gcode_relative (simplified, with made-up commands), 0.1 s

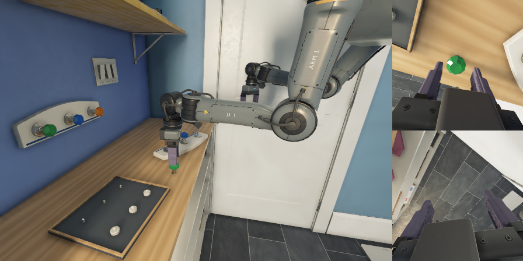R 542 -155 158, 0 0 -100, 0 -100 0, 94. L 381 427 64, 0 1 -100, 82 -57 0, 53. Base. Camera -170 708 405, 77 -53 -35, -56 -83 2

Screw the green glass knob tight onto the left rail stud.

T2 G91 G1 X-0.2 Y0.2 Z-10.0 A0.0 B0.0 C0.6 S52.7
